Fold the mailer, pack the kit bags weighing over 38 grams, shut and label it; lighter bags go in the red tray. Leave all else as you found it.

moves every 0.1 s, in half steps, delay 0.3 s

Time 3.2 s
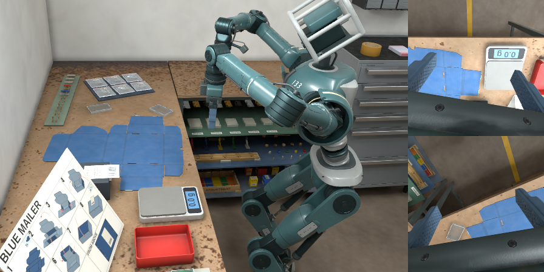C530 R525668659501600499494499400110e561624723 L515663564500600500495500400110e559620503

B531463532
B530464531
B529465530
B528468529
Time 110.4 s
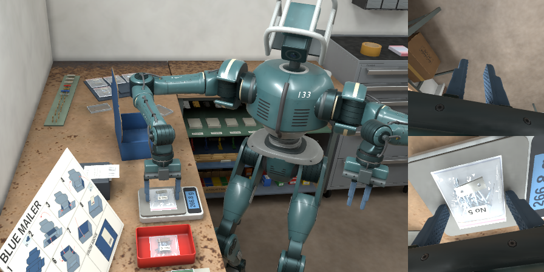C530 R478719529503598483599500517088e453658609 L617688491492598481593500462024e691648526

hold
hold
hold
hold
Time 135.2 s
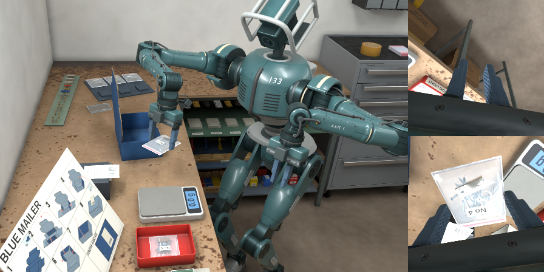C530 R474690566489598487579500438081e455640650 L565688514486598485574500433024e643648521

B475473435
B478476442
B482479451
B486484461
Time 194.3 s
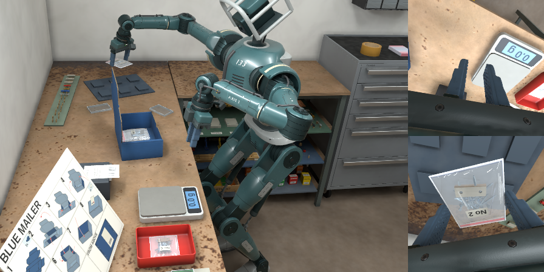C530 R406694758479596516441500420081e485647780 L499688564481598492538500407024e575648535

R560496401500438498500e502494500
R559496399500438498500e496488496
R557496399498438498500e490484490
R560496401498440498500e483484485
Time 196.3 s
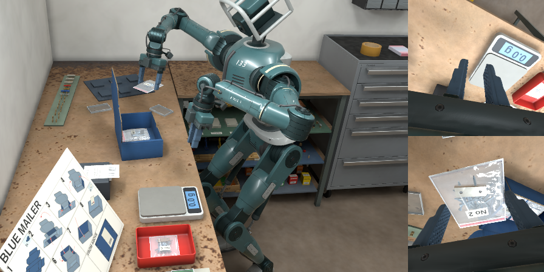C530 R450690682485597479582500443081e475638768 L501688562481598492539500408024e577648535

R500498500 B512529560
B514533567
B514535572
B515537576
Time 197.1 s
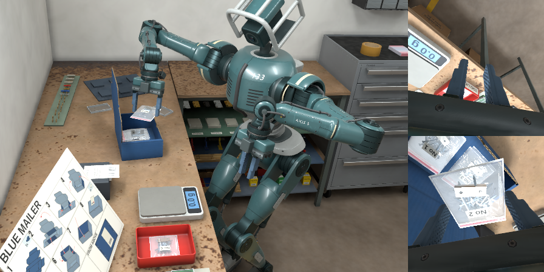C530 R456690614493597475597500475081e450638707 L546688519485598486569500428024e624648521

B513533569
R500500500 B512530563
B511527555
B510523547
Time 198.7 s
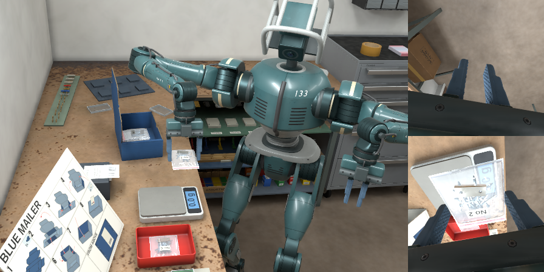C530 R494690542504597475598500517081e452638620 L615688494492598481593500463024e689648529

R458550462
R473566475e499514484
R487582489500500500500e499518484
R498584496e499524484
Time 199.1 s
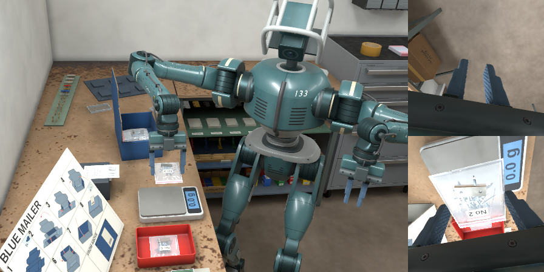C530 R481697531504597475599500517081e452640615 L615688494492598481593500463024e689648529

R500572500e499520488
R500554502
R500528502
hold
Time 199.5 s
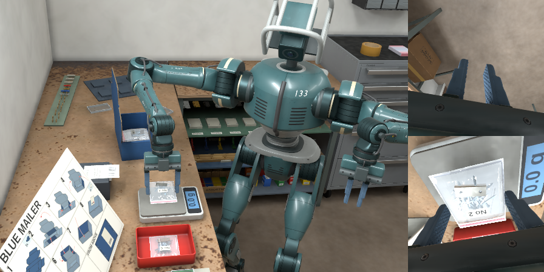C530 R478714528504597475599500517081e451644611 L615688494492598481593500463024e689648529

R500502500500500500500
hold
R500502500500500500523
R500496500
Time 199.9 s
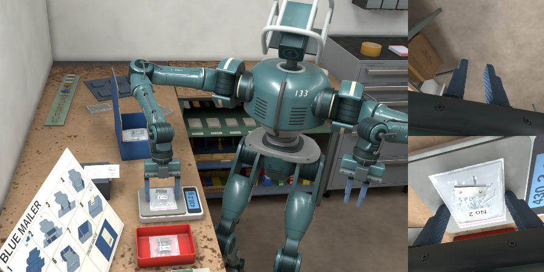C530 R478719528505597475599500517081e451646610 L615688494492598481593500463024e689648529

R502490500502500502500
R500490500508500504500
R500496502516500503500
R500500500514500501500
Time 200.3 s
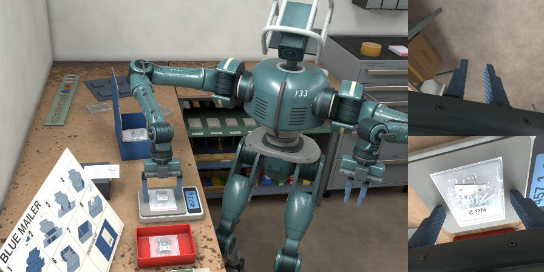C530 R478719528505597475598499517100e451646610 L615688494492598481593500463024e689648529

hold
hold
hold
hold
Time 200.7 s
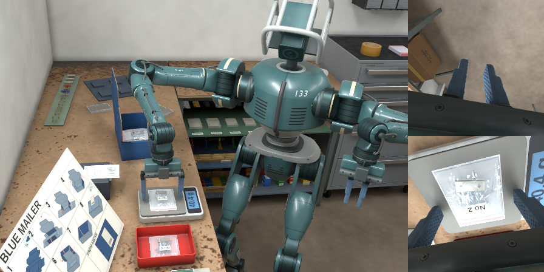C530 R478718528503599483598500518104e452645606 L615688494492598481593500463024e689648529

hold
R498500502
hold
hold
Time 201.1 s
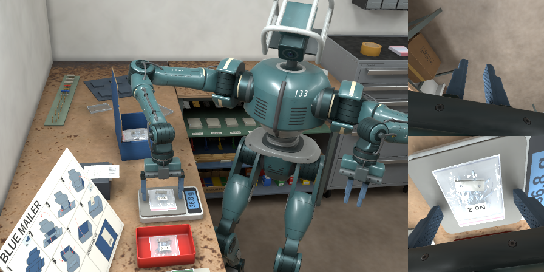C530 R478718528503599483598500518104e452645606 L615688494492598481593500463024e689648529

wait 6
R500508500480500497492
R500512498464500494500
R500508500474500495500
hold
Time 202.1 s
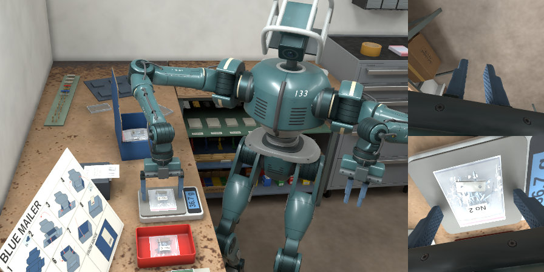C530 R478718529503599483598500517104e452645606 L615688494492598481593500463024e689648529

hold
hold
hold
hold
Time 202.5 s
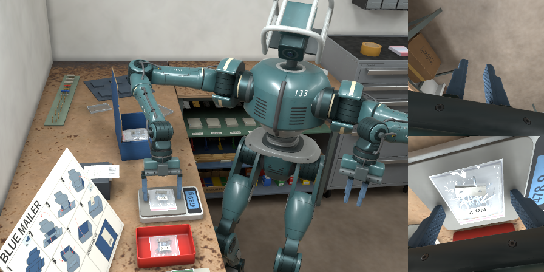C530 R478719529506594467598500518096e450648615 L615688494492598481593500463024e689648529

R500504500500500502482
hold
hold
R496504498
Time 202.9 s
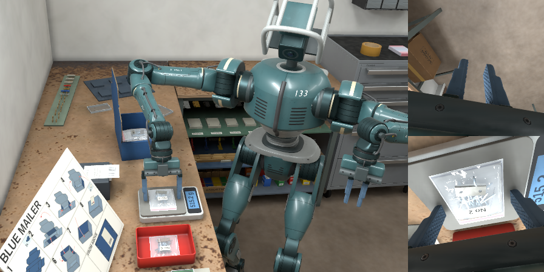C530 R478719529506594467598500518096e450648615 L615688494492598481593500463024e689648529

hold
hold
R498504500500502500496
hold
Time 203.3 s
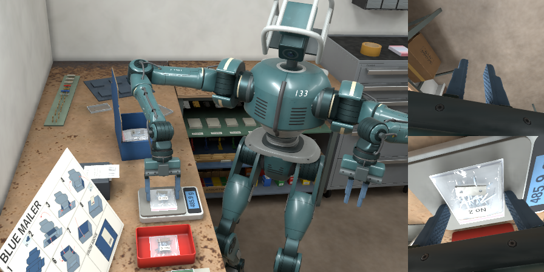C530 R479719529506594467598500518081e450648615 L615688494492598481593500463024e689648529

R498504500500500502500
hold
R500488494
R501458482
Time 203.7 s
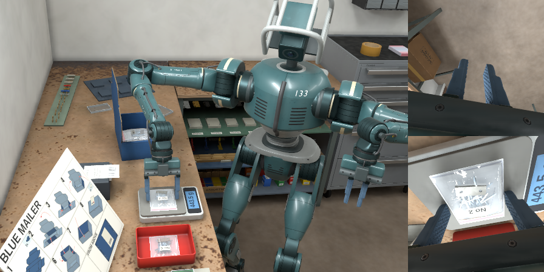C530 R478719529506594467599500517081e450648615 L615688494492598481593500463024e689648529

R506448454
R512470423e519478425
R516494403e528482405
R515502397e534492404
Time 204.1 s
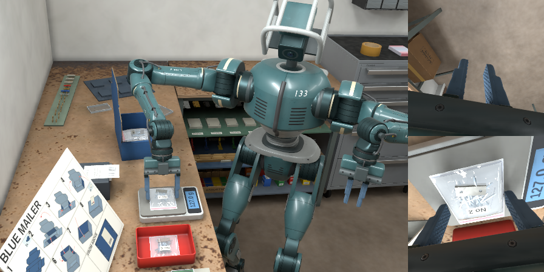C530 R478717528506594467598500517081e451647614 L615688494492598481593500463024e689648529

R515500397e538502410
R517500397e544508412
R517500397e552510412
R515500397e560516411
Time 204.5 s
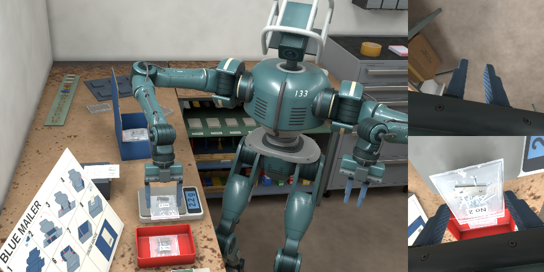C530 R481711508506594467598500518081e456644596 L615688494492598481593500463024e689648529

R512500419e551516434
R506502462
R500500492
hold
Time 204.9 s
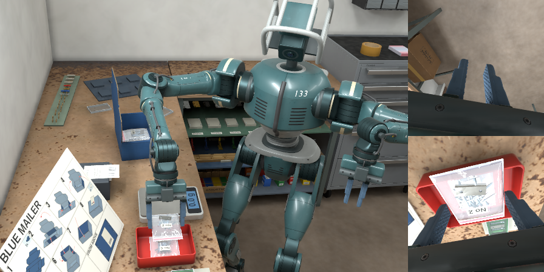C530 R484711486506594467598500518081e467646576 L615688494492598481593500463024e689648529

hold
hold
R500528498500498498500
R498554498
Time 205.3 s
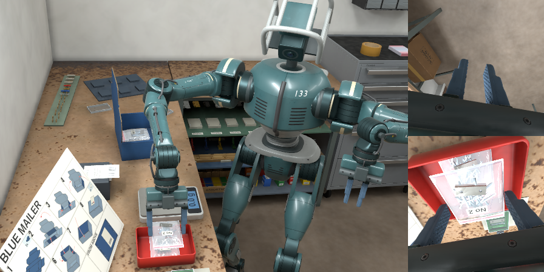C530 R485711481505594466598501517081e470647572 L615688494492598481593500463024e689648529

R500560500
R500542500
R500522500
R500508500
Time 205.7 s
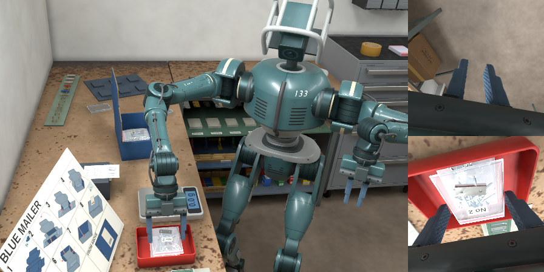C530 R485719481507594467598500518081e471651572 L615688494492598481593500463024e689648529

hold
hold
R500504500500500500510 L484498505502526500500
R500502500500500500507 L470498509502552498500
R500482500 L464496512502562498500
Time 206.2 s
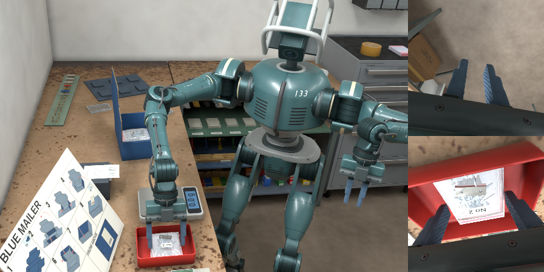C530 R485722481506594466598500518081e471653571 L615688494492598481593500463024e689648529

R500452500e498470504 L465496514502562498500
R498420500e498456504 L467496514502562498500
R498402502e498452506 L469496513502558498500
R501400514502500500500e493454516 L480498509502536500500
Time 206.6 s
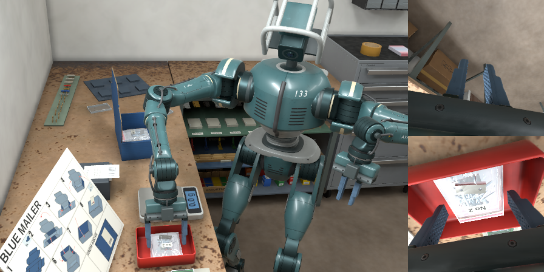C530 R485720481507594466598500518088e471653571 L609687496487598486574500432024e687648527

R501414532504498502500e487456525
R505442564506496502500e470462549 L500500500
R508466592506494502500e459470564 L500498500500500500500
R509480606508494502500e455478576
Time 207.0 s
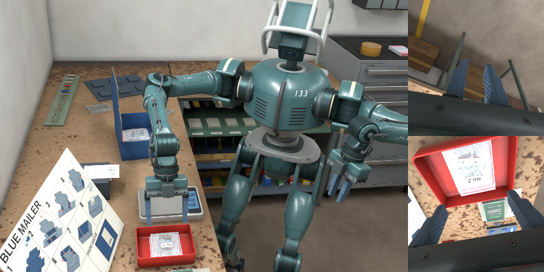C530 R485700483507594467598500519088e470643574 L604687498485598492547500412024e683647523

R511482610510494502500e460482580 L500500500
R511482612510492502500e466488578
R509484614510492502500e470494577
R509484614510494502500e474496579
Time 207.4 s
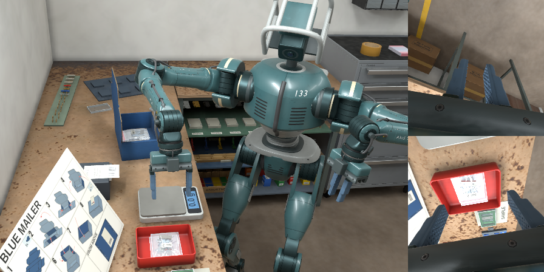C530 R487692502506596472597500523088e462636587 L604686498484598492547500412024e683647523

R511482612510494502500
R511482612510492502500
R509484606510492502500
R505492566
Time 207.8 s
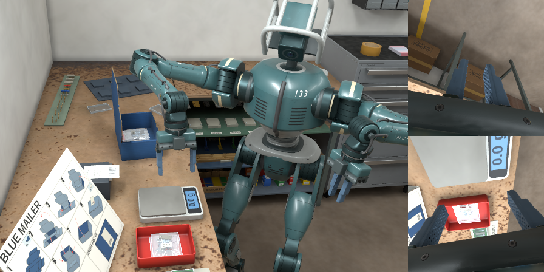C530 R490688526506597478596500528088e455634604 L604686498484598492547500412024e683648523

R503498524
hold
hold
hold
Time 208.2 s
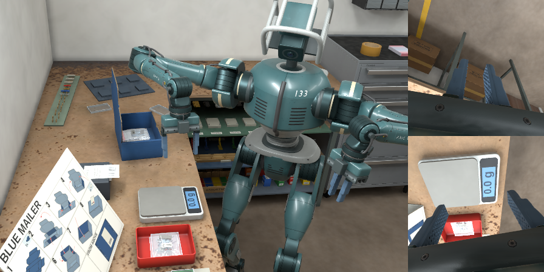C530 R491686544506598483595500532088e452637618 L604686498485598492547500412024e683648523

hold
hold
L498498502
hold
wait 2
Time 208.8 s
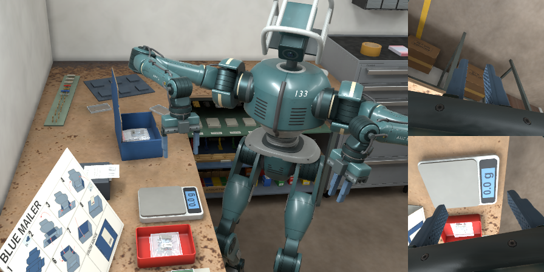C530 R491686544506598484595499532088e452637618 L604686498485598492547500412024e683648523

B499499497
B498496490
L500500500 B497492480
B495489470
B492485460
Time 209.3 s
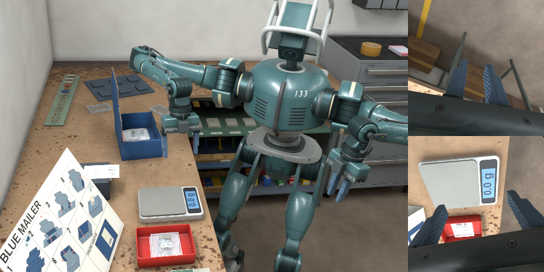C530 R491686545506598484595499531088e452637619 L603686498484598492547500412024e683647523

B490482450
B489479442
B488476435
B486474430
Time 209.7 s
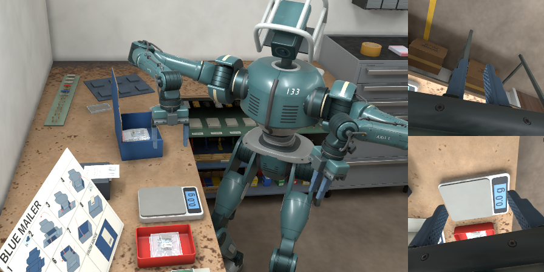C530 R481686559504598483598499522088e449637633 L587686502484598494538500407024e671647519

B485473425
B484472422
B484471420
B484471419
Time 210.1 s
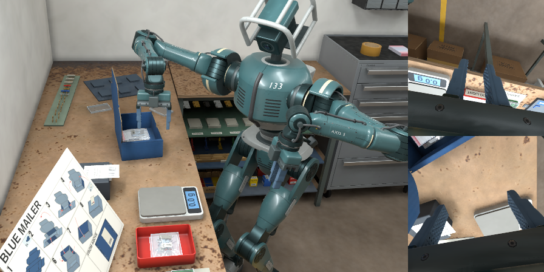C530 R464686590501598483600499502088e448637668 L557686513483598497518500402024e644647513

B484472420
B484473423
B485474428
B487476433
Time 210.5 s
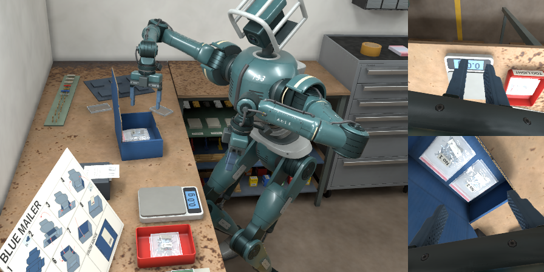C530 R453686631497598483597499478088e456637710 L525686534483599501494500400024e610647513

B489478440
B490481447
B492484456
B494487465
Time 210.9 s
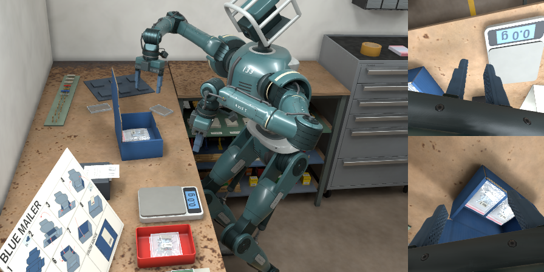C530 R452686669493598484591499458088e472637746 L502686558483599505473500404024e579647521

B496491475
B497495486
hold
hold
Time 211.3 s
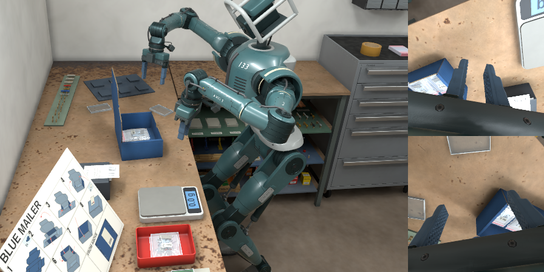C530 R455686691491598485585499447088e486637767 L490686575484599507462500408024e561647528

hold
hold
hold
R463502480502478500460 L458502496500522498500
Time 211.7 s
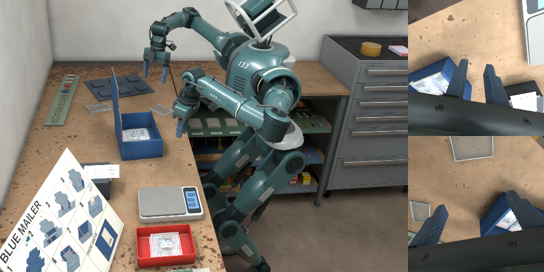C530 R455686693491598485584499445088e489637770 L489686577484598507460500408024e558647530

R426502459504456500460 L414502494498544498500
R408506448504448498460 L392506493498554498500
R410504450504448498460 L396504493498554498500
R414504452502448500460e450494416 L397502491498554498500e414494542
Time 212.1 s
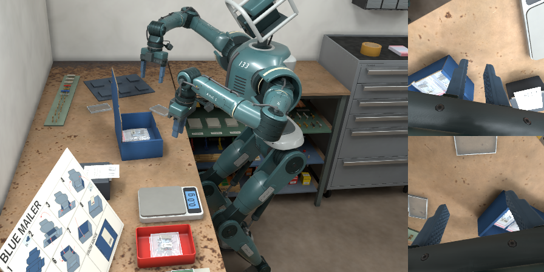C530 R453686692492598485587500450084e487636768 L487686576485599508455500411024e555647531

R410504450502446500500 L395502491498554498500e410492552
R410504452504446500500 L395504491498554500500e413492560
R416504452504450500500 L400504495498552500500
R438502449502462502500 L416502508496540500500
